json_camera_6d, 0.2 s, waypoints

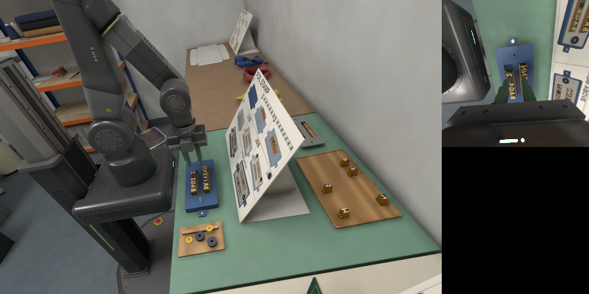R -83 46 688, 14 77 63, 99 -16 -3, 26. Base. Camera 541, -14 -77 -62
{"arm": {"position": [-0.083, 0.046, 0.688], "rotation": [-0.078, -0.621, 0.780, 0.987, -0.159, -0.028], "gripper": 0.026}, "base": [0.000, 0.000, 0.000]}

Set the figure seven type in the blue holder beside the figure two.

{"arm": {"position": [-0.055, 0.010, 0.645], "rotation": [0.007, -0.640, 0.769, 0.990, -0.105, -0.096], "gripper": 0.026}, "base": [0.000, 0.000, 0.000]}
